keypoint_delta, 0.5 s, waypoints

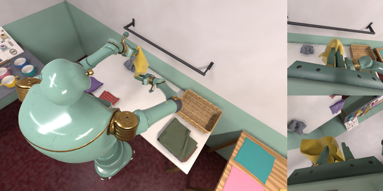R 12 904 715, -78 35 52, -62 -30 -72, 41. L -13 674 757, 62 58 53, 65 1 -76, 5. Base. Camera 1288, 5 86 51, 100 -6 0

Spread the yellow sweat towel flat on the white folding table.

R471513518501501501501501501 L500500500497500503503500496
